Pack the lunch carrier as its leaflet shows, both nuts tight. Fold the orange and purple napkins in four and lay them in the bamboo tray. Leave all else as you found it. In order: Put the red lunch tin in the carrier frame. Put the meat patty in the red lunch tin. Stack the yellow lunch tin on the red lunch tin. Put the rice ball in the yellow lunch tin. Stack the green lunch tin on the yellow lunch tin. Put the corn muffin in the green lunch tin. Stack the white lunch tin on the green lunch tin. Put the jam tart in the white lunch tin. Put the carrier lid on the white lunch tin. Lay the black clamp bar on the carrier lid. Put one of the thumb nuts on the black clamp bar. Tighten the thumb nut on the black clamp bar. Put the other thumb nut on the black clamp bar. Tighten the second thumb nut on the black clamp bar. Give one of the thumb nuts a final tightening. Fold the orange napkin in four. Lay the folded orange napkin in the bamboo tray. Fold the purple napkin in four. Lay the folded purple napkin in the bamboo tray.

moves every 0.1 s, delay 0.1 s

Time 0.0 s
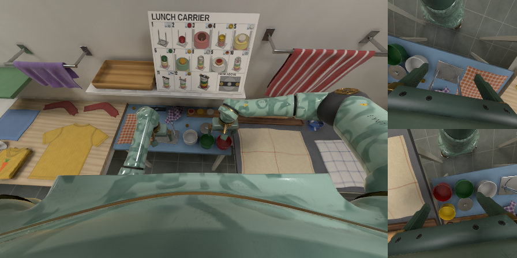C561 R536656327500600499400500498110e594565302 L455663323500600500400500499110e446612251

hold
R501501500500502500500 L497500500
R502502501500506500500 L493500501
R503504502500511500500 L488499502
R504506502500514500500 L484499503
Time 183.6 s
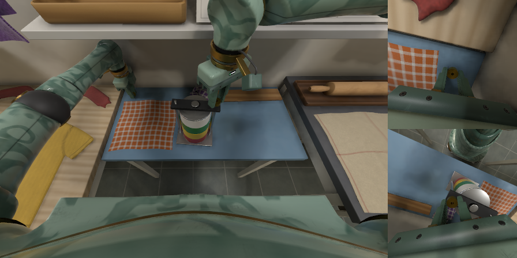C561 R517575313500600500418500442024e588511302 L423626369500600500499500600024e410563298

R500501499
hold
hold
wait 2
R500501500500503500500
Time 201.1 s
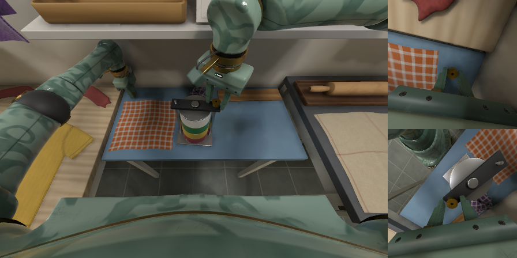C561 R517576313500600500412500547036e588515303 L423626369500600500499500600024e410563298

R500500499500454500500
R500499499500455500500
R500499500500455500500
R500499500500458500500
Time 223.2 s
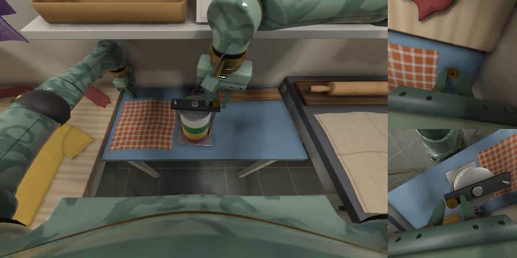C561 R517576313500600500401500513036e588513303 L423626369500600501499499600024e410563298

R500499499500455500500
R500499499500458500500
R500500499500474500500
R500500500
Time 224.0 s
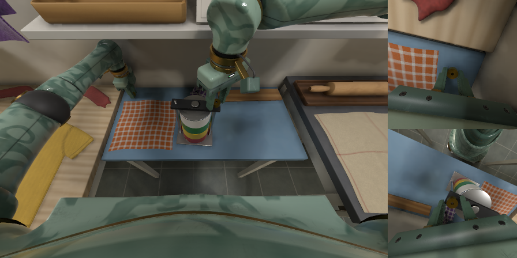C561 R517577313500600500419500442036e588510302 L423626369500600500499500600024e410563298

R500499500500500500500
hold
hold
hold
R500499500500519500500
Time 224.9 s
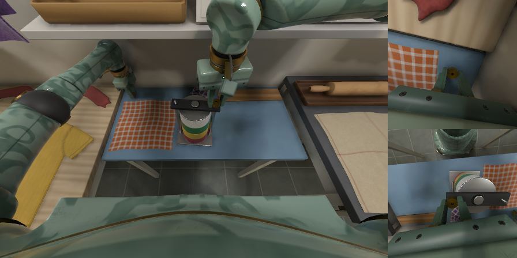C561 R517577313501600500400501493024e588512303 L423626369500600500499500600024e410563298

R499499499500545501500
R499499499500546501500
R499499500500546501500
R499499500500545501500
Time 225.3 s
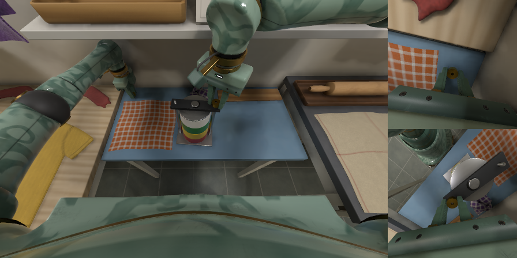C561 R517577313501600500419500559024e588514303 L423626369500600500499500600024e410563298

R499499500500545501500e503511502
R499499500500545501500
R499499500500542501500
R499499500500526501500
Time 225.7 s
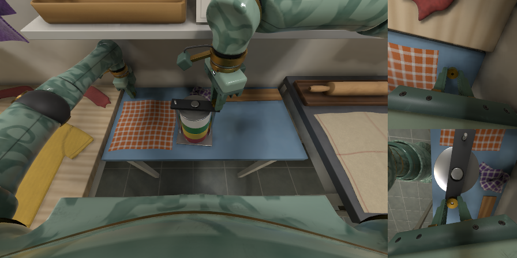C561 R517577313501600500467500595024e588518304 L423626369500600500499500600024e410563298

R499499500501509501500
hold
hold
R499499500500500500516
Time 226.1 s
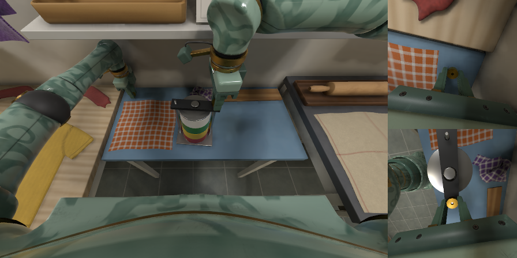C561 R517577313500600500491500600024e589519304 L423626369500600500499500600024e410563298

hold
hold
hold
hold
hold
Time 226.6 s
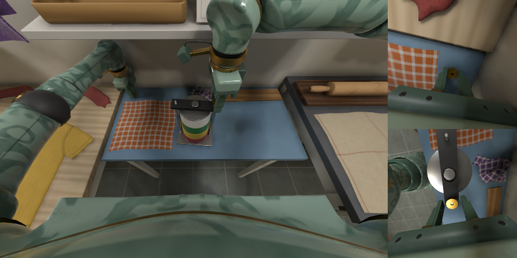C561 R517576313500600500491500600040e589519304 L423626369500600500499500600024e410563298

R501500500500500502500 L500496498
R502500499501500503500 L501493497
R504500499501501504500 L502490496499500500500
R506501499500501506500 L502488494499499500500
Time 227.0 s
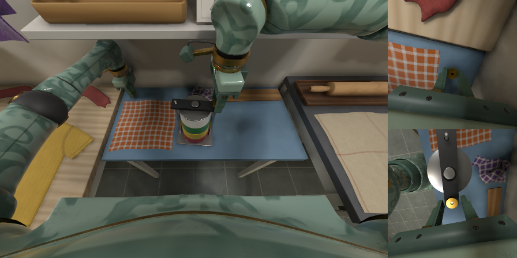C561 R518577313497600501491499600040e590520304 L423624369500600500499500600024e409563297

R506501499500501507500 L505487487500495500500
R506500499501501506500 L510488477500491500500
R506500499500501506500 L513490469499489500500
R506501499500501506500 L514491465499487499500
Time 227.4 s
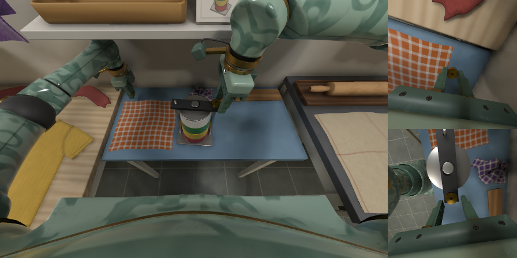C561 R520577313488599501493498600040e598524301 L427619362499600501489499599024e403563294

R506501499500501506500 L515492463499486499500
R505501499500502507500 L516492462499486500500
R505501499501502507500 L516492463499486500500
R506502499501501507500 L515492465499485500500
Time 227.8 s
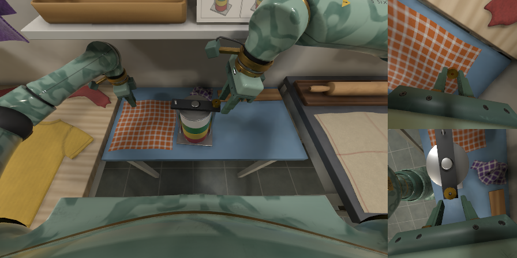C561 R523578313477597502496497600040e605528297 L433615346499600501469499595024e392563287

R505503499500501507500 L512494470499484499500
R503503499500501507500 L510494475499483499500
R502502500500501508500 L508495478499483500500
R502502500500501508500 L508494478499483500500
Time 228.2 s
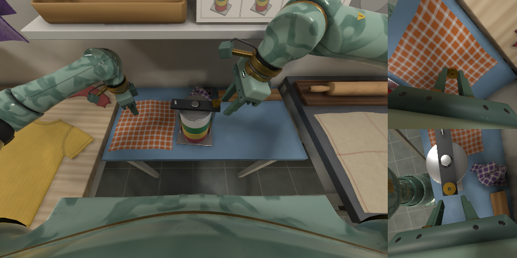C561 R524579312467594502497497600040e612532293 L438613334500600500446500584024e387560283

R502502499500501508500 L509494478499483500500
R501502499500501508500 L508495478500483500500
R501502500500501508500 L508495478500483500500
R500503499500501508500 L508494478499483500500
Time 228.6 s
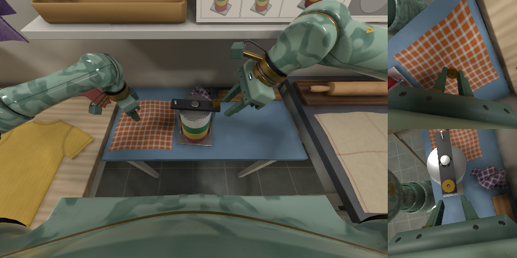C561 R525580312455589503499496600040e617537288 L442610324500600500426500568024e384558281

R500503499500501508500 L508494478499483500500
R501503500500501508500 L508495478500484500500
R500503500500501508500 L508494479500484500500e498498498
R500503499500501508500 L508492480500483500500
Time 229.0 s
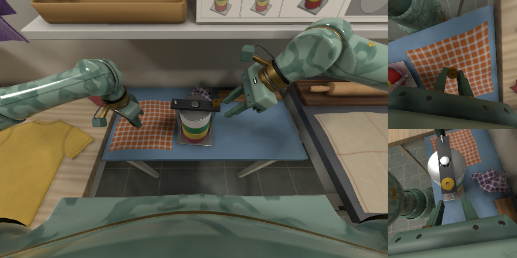C561 R525582312445583503501497600040e621542283 L446608315500600500412500547024e382555280

R500503499499501508500 L509488482500483500500
R500503499499501508500 L511483484499483499500
R501503500500501508500 L513475487499484500500
R500503500501501508500 L515468491500485500500
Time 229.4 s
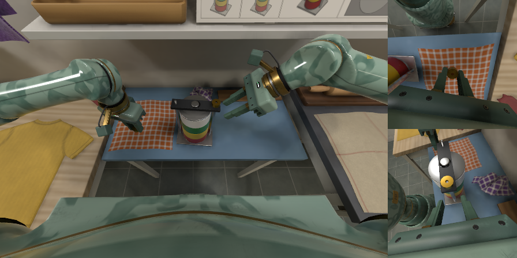C561 R525583312435576504503498600040e625545278 L450602307500600500402500522024e382552281

R500503500500501508500 L515465493500485500500
R500503499500500508500 L515464493499485500500
R500503500500501508500 L516464494499485500500
R500503500500501508500 L517466495500486500500
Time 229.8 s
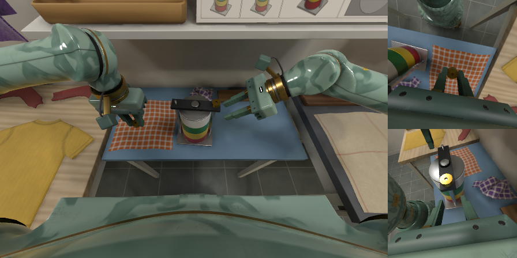C561 R525585312426567504505498600040e627548273 L457586304500600500400500499024e386540287

R500503499500501508500 L520472498500490500500e516477514
R499502499500501508500 L522479501500494500500e520483515
R499503500500500508500 L524485505500497500500e523487516
R499504500500500508500 L525489507e523490515
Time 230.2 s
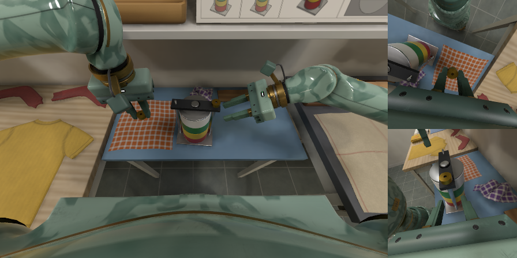C561 R525586312419558505506499600040e629551269 L466575304500600500401500485024e393529294

R498504500500500508500 L526490507e524492514
R497503499501500508500 L525491507
R497504499501500508500 L521493508
R497505500501500508500 L517495509
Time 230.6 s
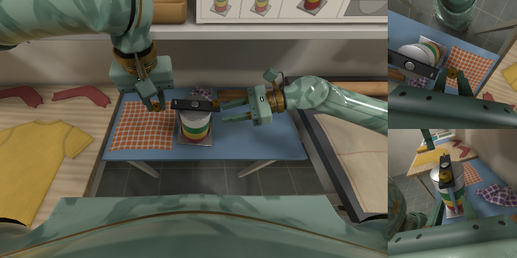C561 R524588312413549505506500600040e629555266 L476571307499600499401499485024e404524300

R496504500500500508500 L513497509
R496504500500500507500 L510499509
R497503500501501506500 L507499508
R498502500501500504500 L504499505
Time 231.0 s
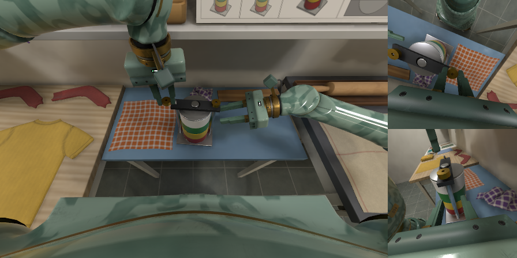C561 R522590313407537506506500600040e629559264 L483570311500600500401500485024e411523303

R499501499500500502500 L502500502
hold
hold
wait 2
R498500500500500500490 L501499500
